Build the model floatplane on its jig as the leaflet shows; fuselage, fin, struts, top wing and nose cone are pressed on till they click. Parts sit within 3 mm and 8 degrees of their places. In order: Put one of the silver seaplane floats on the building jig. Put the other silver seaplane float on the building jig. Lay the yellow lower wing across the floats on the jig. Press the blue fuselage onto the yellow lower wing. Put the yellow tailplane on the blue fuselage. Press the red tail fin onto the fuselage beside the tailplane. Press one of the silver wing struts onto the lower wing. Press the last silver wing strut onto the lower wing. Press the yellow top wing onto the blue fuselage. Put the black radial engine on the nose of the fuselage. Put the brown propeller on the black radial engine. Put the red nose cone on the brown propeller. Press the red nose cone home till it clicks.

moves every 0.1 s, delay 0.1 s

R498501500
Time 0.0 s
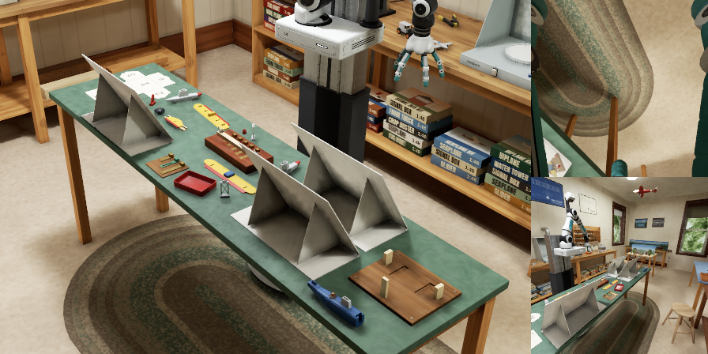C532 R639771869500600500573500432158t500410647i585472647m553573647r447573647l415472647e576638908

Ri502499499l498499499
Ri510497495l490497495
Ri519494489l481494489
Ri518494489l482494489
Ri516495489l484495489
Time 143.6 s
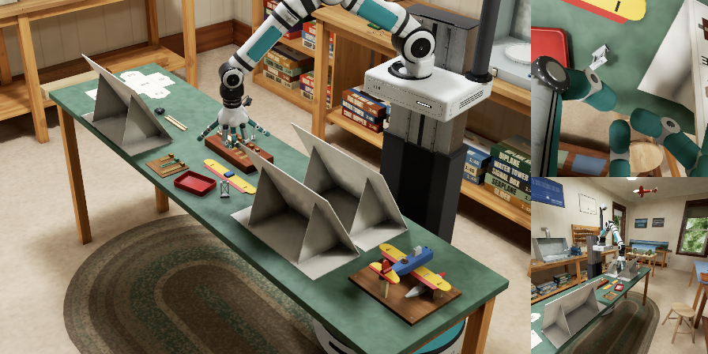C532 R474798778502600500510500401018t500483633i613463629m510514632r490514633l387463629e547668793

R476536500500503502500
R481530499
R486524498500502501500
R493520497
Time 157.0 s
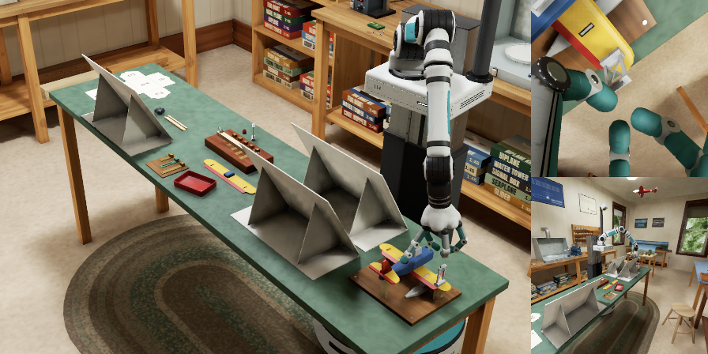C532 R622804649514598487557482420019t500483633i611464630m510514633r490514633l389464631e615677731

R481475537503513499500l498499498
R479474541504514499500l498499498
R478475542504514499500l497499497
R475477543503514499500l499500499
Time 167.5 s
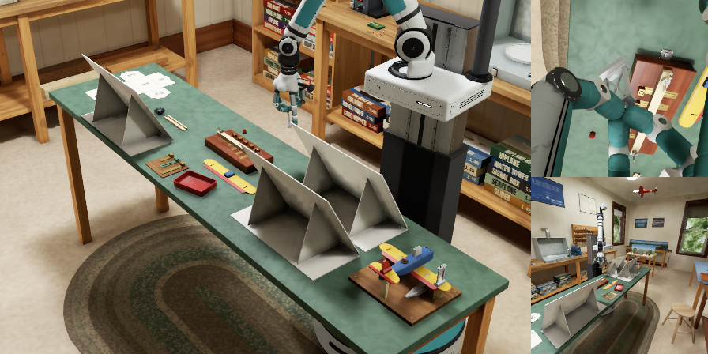C532 R522790831499600501400499507003t500492632i590471644m507508634r493508634l407470644e571643820

R519476455500503500500
R519476454500503499500l502501501
R517477453499503499500
R516478453499503499500
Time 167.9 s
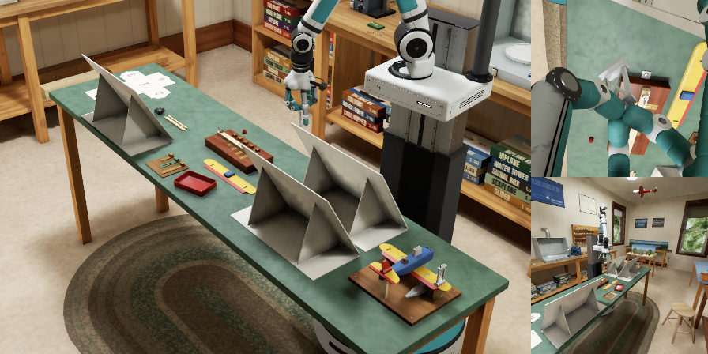C532 R531779812499600502401499511003t500492632i589471645m507508634r493508634l409470644e586635810

R515478453500503500500
R514477452500504500500
R514478452499504500500
R513479451499504499500
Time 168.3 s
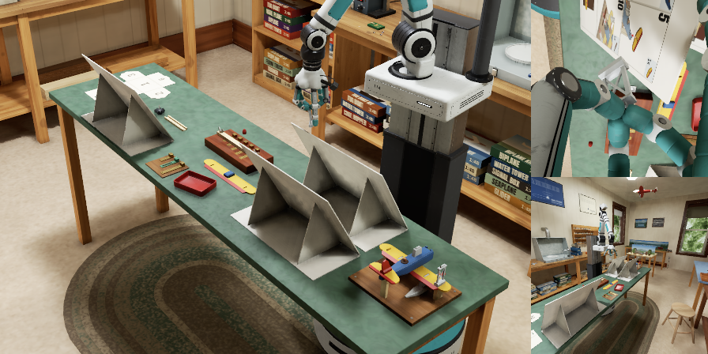C532 R538768791498600503401498516003t500492632i589471645m507508634r493508634l410471645e600631806

R513480450500504499500
R513482449500504500500
R513485449499505500500
R514488448499505500500
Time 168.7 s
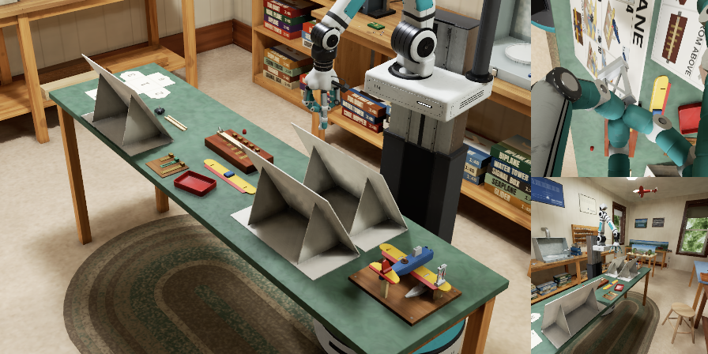C532 R545760770497600503403497522003t500492632i589471645m507508634r493508634l410471645e609630804

R515491447500505499500
R515494447500506499500
R515499447499506500500
R516503447499506500500
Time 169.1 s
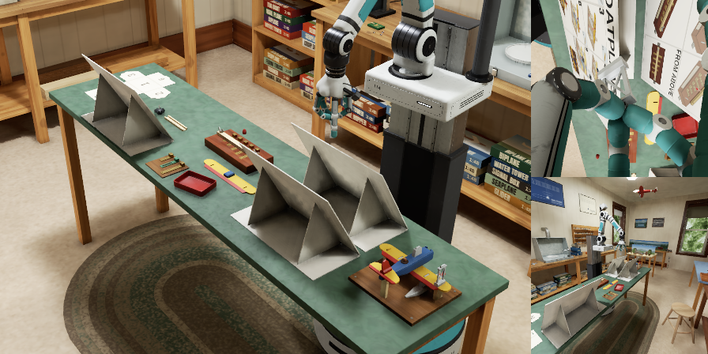C532 R553756748497600504405496530003t500492632i589471645m507508634r493508634l410471645e608630800

R517508447499507500500
R517513447500507500500
R517517449500507501500
R517522451499508501500
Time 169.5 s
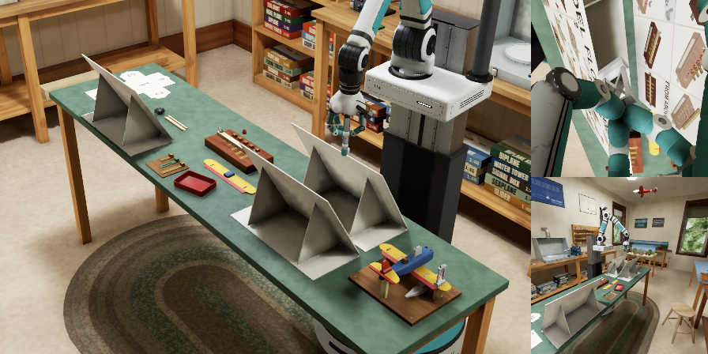C532 R561760727497600505408495540003t500492632i589471645m507508634r493508634l410471645e604633789

R518526453499508500500
R518528454500508500500
R518530455500508501500
R519532457499509501500
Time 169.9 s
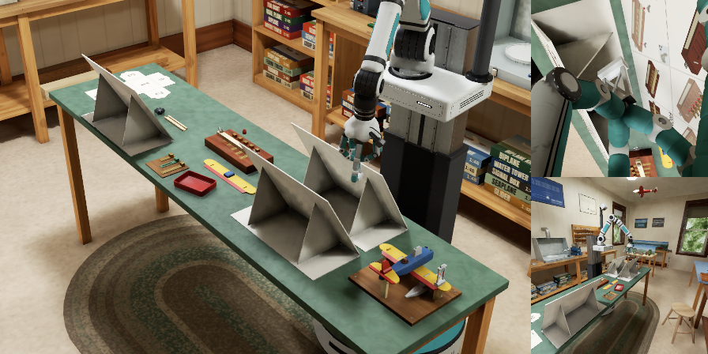C532 R570770707496600506414494551003t500492632i589471645m507508634r493508634l410471645e601639772

R521534460499510501500
R522535463500511501500
R524538468500512501500
R526541476499513502500
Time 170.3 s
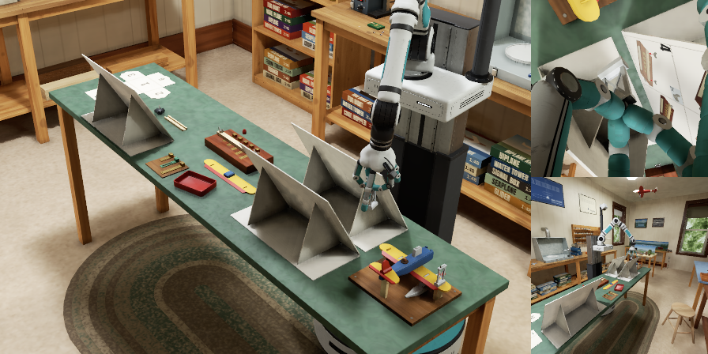C532 R580784691495600507423492563003t500492632i589471645m507508634r493508634l410471645e601650755

R525541484499513502500
R522538490499511502500
R517533494500509501500
R511528496500506500500
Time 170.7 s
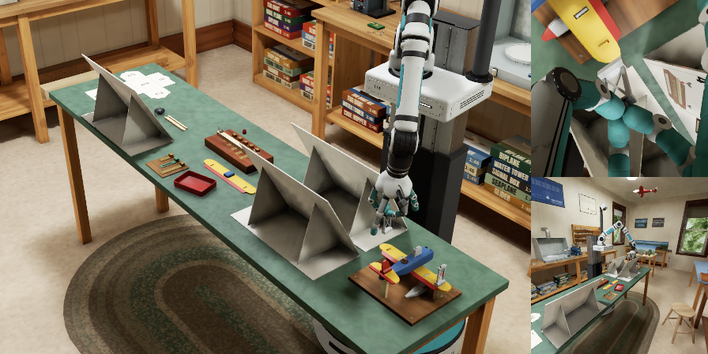C532 R591801685493599508436489576003t500492632i589471645m507508634r493508634l410471645e605661743

R505525498499503500500r505495495l501500500
R501524499499501500500
R499519500
hold
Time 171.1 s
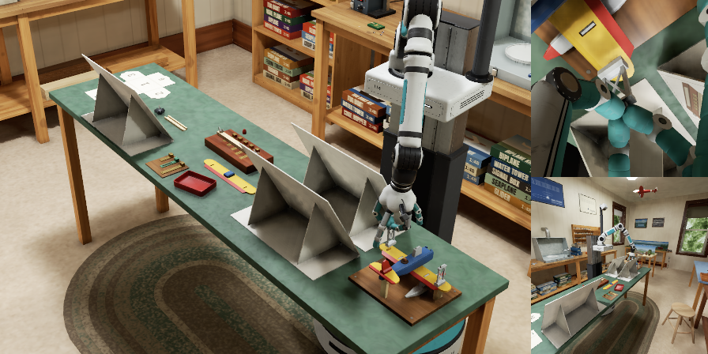C532 R593811684493599508439489579003t500492632i589471645m507508634r494508634l411471645e606668738

hold
hold
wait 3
R497502500
hold
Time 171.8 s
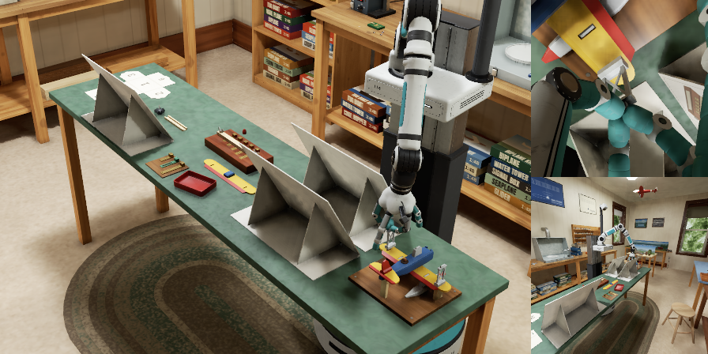C532 R593812684493599508439490579003t500492632i589471645m507508634r494508634l411471645e606669737

hold
hold
R499501500501500501500
R499502500501500502500
R499503500501500503500
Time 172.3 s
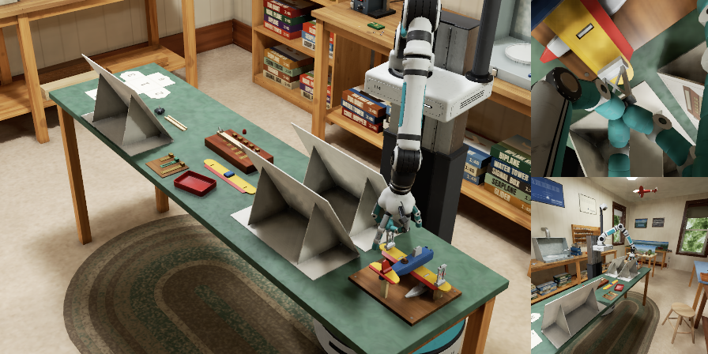C532 R593812684493599508439489579003t500492632i589471645m507508634r494508634l411471645e606669737

R500504500502500503500
R499504499
R499506499
R498507500
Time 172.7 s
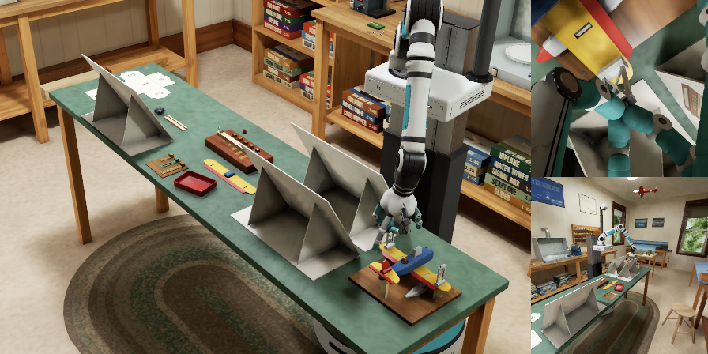C532 R593813684489599510440485578003t500492632i589471645m507508634r494508634l411471645e607671736

R498507500
R499505500t500504498r505494494
R499503500
hold
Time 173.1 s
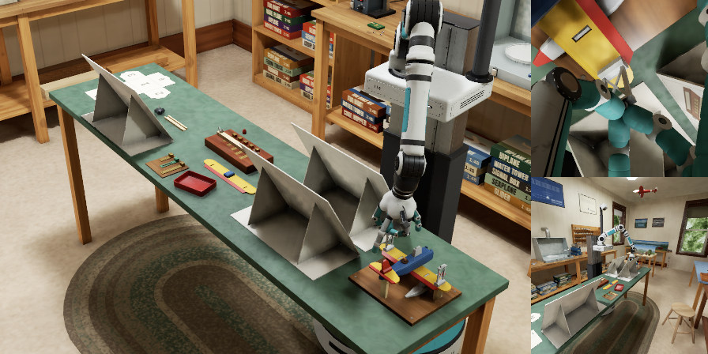C532 R593815684489599510440485578003t500492632i589471645m507508634r494508634l411471645e607672735

hold
R498505500
R498507500
R499509500
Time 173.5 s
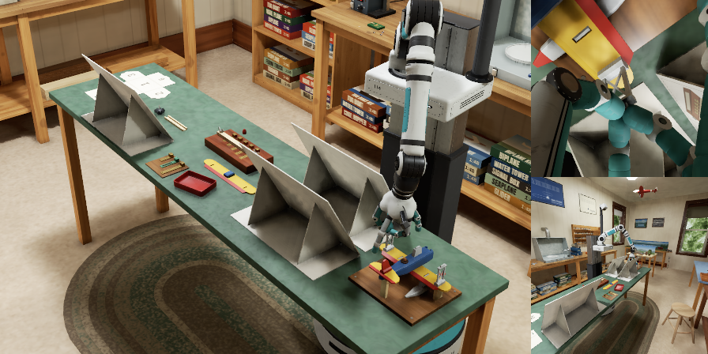C532 R593815684489599510440485578003t500493632i589471645m507508634r494508634l411471645e607672735

R499510501
hold
Rt500504498m496495496r503495497
hold
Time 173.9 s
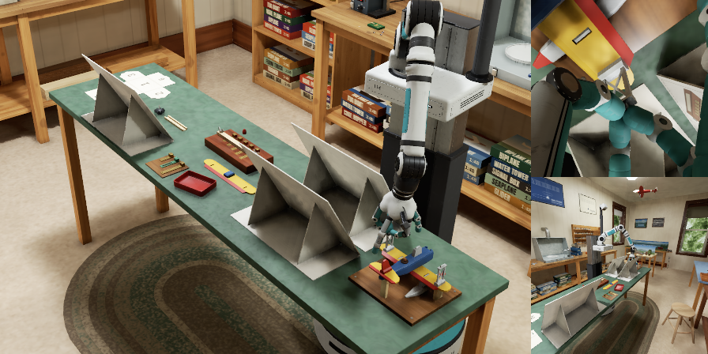C532 R593816684489599510440485578003t500493632i589471645m507509633r494509633l411471645e607672734

hold
Rt500502499m498497498r502497498
R498507501t500500501m500499500r500499500
R498505501t500499500m500501500r500501500
R499504501m501501500r499501500
R499503500t500498500
R499501500t500497501m501502501r499502501
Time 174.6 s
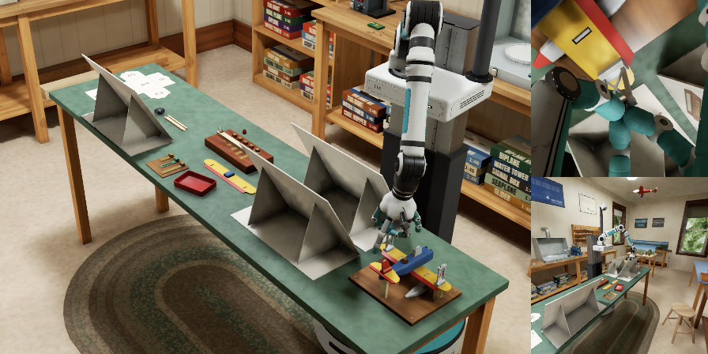C532 R593816684489599510440485578004t500492631i589471645m507509633r494509632l411471645e607673734

R498500500t500495501m503504501r498503501
R498499500t500495501m502503501
R498493500t500497500
R498486499i511497494m499500500l489497494
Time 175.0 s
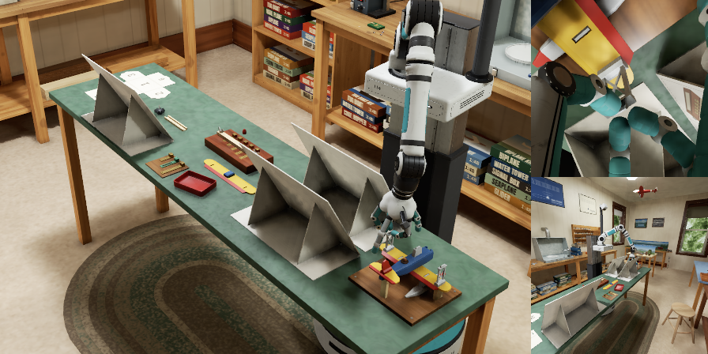C532 R593815684489599510440485578012t500487632i589471645m509512634r492512633l411471645e607672735

R496478497i513496492m499499499r500499499l484495491
R495475496i516495489l484495490
R493475494t500500501i512496491l486495490
R493480493i511496492l491497492
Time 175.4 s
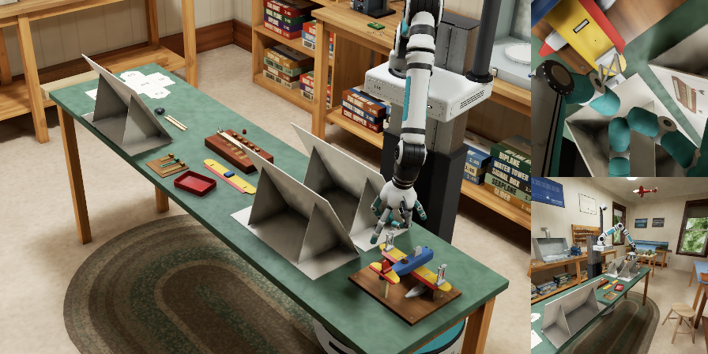C532 R592805683489599510440485578012t500487632i603467637m508512633r491511632l396466636e607666738

R495489495l494498495
Ri504499497
Rl497499497
Ri501500499
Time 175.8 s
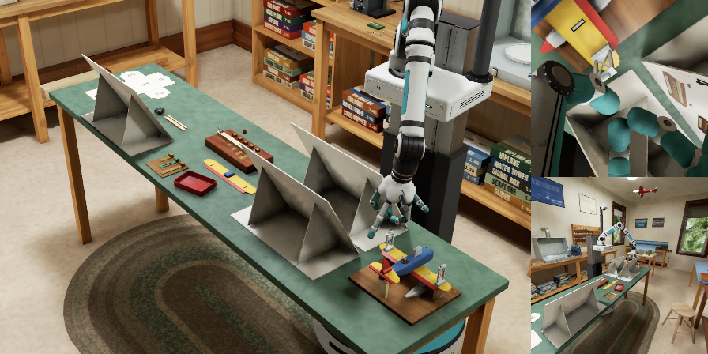C532 R591800682489599510440485578012t500487633i612464630m508511633r492511632l389464630e607664740

Rt500499500r500500501l499500499
Rt500490507i496501503m505507507r495507507l502501502
Rt500470516i489503509m519526517r481526517l510503508
Rt500446516i481506512m532545516r468545516l519506512
Rt500438506i480506511m535548507r465549507l522507513
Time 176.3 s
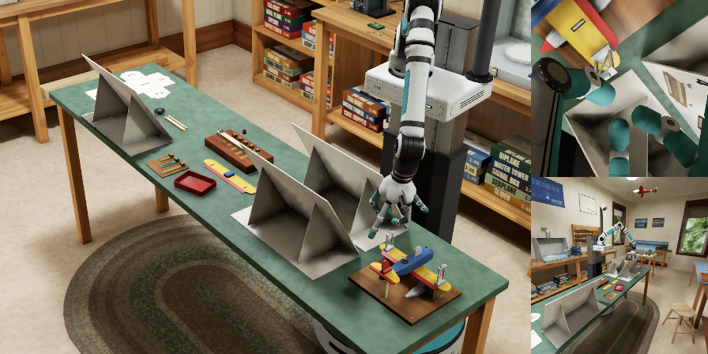C532 R591800682489599510440485578033t500475641i606466635m514519641r486519641l392465633e607664740

Rt500454498i485505507m528539498r472539498l516505508
Rt500476496
hold
hold
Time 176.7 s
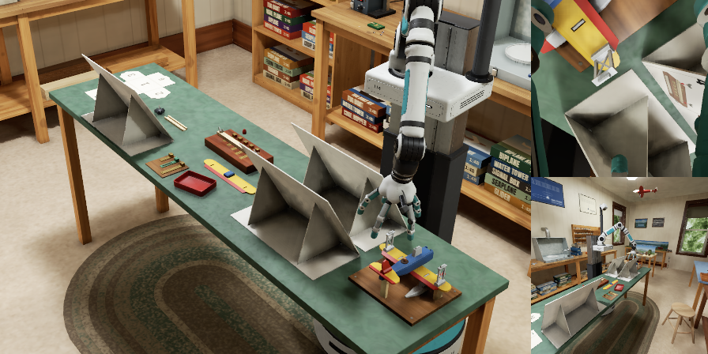C532 R591800682489599510440485578158t500413648i587472646m551570648r449570648l413472646e607664740

hold
R493493497501493499500t500505499i498501500m499499499r501499499l503501500
R486483494501486498500t500510499i495502500m497496499r503496499l506502500
R480476494502481497500t500511499i492503500m495493499r505493499l508503500
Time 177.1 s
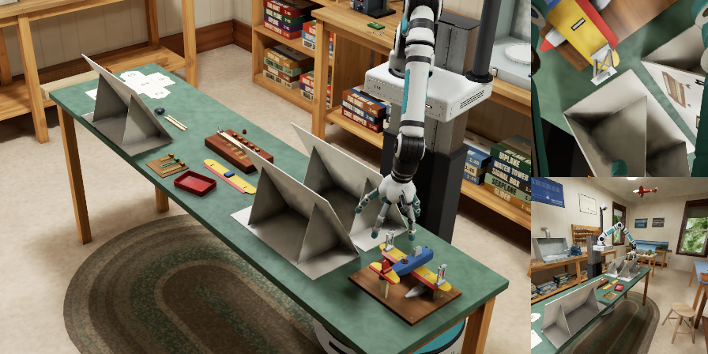C532 R590799681489599510436485576158t500412647i585472647m552572647r448572647l415472646e607664741

R475472495502477496500t500510500i491503500m495492500r505492500l509503500
R472470498502473496500t500507500i490503500m494492500r506492500l510503500
R469470504502471496500t500505500i490503500m494492500r506492500l510503500
R467472512502471495500t500504500i490503500m494491500r507491500l510503500
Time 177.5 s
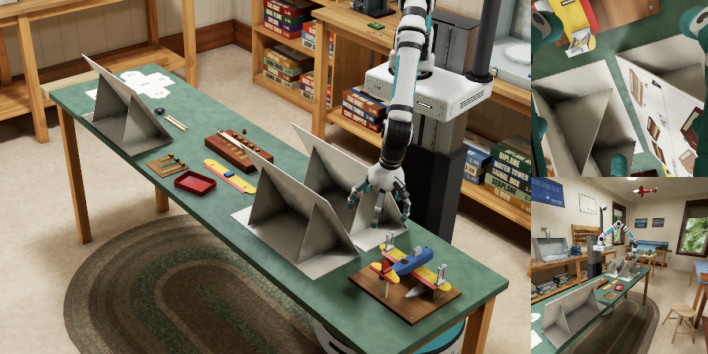C532 R580787679490599509414487550138t500425646i574476647m546563647r454563646l426476647e603659746

R466476520502471495500t500504500i489503500m494491500r507491500l511503500
R464482531502472496500t500505500i489504500m493491500r507491500l511504500
R463487541502474497500t500507500i489504500m493491500r506491500l511504500
R463492547502475497500t500508500i489504500m493491500r506491500l511504500
